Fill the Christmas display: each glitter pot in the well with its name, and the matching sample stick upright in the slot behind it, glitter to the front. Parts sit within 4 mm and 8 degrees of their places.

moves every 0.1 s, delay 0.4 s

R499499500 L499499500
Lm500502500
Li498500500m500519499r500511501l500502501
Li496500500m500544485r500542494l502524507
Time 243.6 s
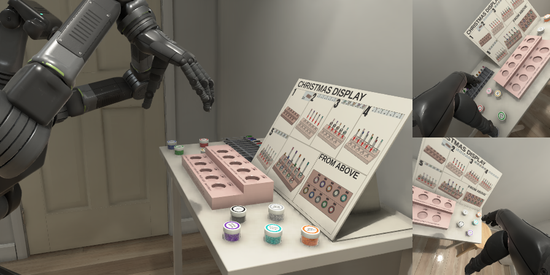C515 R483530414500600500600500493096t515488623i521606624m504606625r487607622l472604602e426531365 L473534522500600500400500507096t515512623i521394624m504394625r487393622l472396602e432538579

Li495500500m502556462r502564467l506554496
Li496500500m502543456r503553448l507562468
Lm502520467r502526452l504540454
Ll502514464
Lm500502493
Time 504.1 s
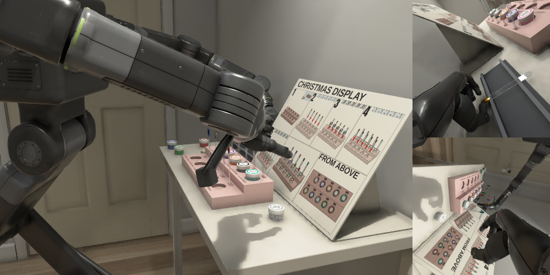C515 R529549403576550540453500588026t515519625i515575626m506543574r490540566l479539559e438490345 L550589538502600493472507596009t518470606i518436607m507456574r490460566l478461560e478509579

Lt500496499i500503499m500500497r500500498l500500498
Lt501494498i501505498r500500497
Lt500500501i500501501m500500501r500500501l500500501
Lt500499502i500503502l500500502
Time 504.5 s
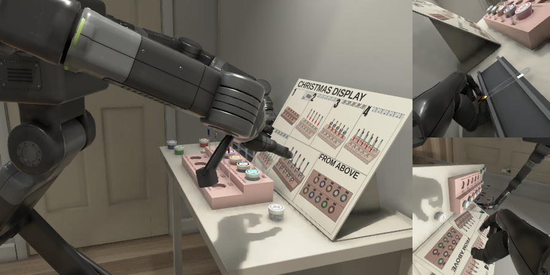C515 R529549403576550540453500588026t515519625i515575626m506543574r490540566l479539559e438490345 L550592538502600494473507596007t518468606i518437607m507456574r490460566l479461559e478511578

Lt500502501i500499501r500500502
Lt500498499i501503499m500500499r500500499l500500499
Lt500494497i501506497m500500497r500500497l501500497
hold
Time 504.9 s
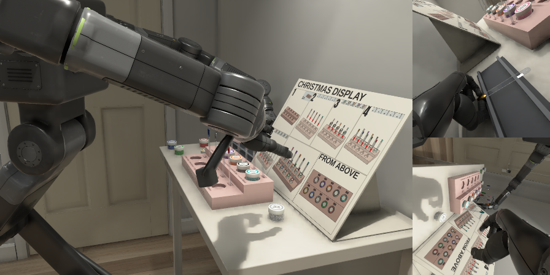C515 R529549403576550540453500588026t515519625i515575626m506543574r490540566l479539559e438490345 L550592538502600494472507596001t518465605i518440606m507456572r490460564l479461558e478511578

Lm500500497r500500497l501499497
Lm500500497r500500497
Lt501495498m500500497l500500498
Li501505498m500500497r500500497l500500498
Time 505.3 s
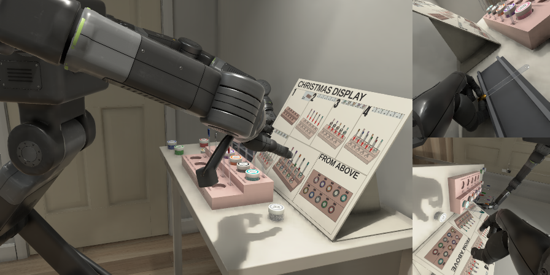C515 R529549403576550540453500588026t515519625i515575626m506543574r490540566l479539559e438490345 L550592538502600494472507596000t518464605i519442607m507456572r490460564l479461558e478511578

Lm500500497l500500498
L499498500
L499496500t500495498m500500497r500499497l500499498
L499493500
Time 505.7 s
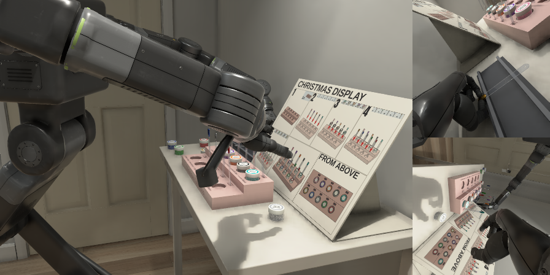C515 R529549403576550540453500588026t515519625i515575626m506543574r490540566l479539559e438490345 L550592538502600494472507596000t518463606i519442607m507456569r490460561l479460555e478511578

L499491500
L499492500t501494497m500499498r500499499l500499499
L500494500
L499496500
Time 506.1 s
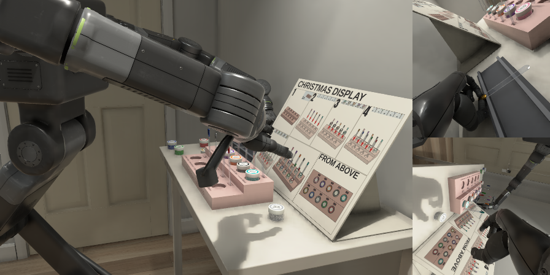C515 R529549403576550540453500588026t515519625i515575626m506543574r490540566l479539559e438490345 L550591538502600494472507596000t518463606i519443607m507456565r490460558l479460553e478510579

Lr499499499
hold
hold
hold
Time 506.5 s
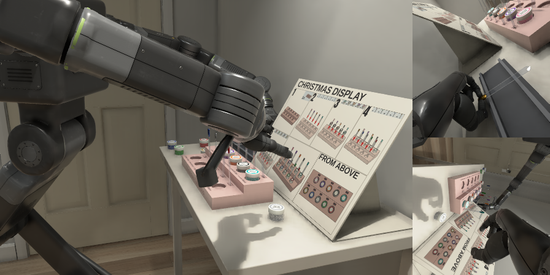C515 R529549403576550540453500588026t515519625i515575626m506543574r490540566l479539559e438490345 L550589538502600494472507596000t518463606i519443607m507455563r490459557l478459551e478509579

hold
L499499499
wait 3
L499494499501500497500
L498488498502500494500
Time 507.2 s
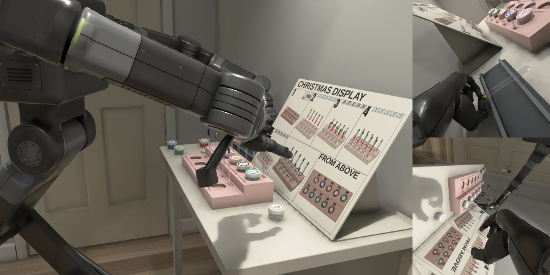C515 R529549403576550540453500588026t515519625i515575626m506543574r490540566l479539559e438490345 L550589537502600494472507596000t518463606i519443607m507455563r490458556l478458551e478509580

L496479497503500489500
L494472495504499485500
L492467492505499482500
L489467490505499481500e481474521
L487468488505500480500e483472517
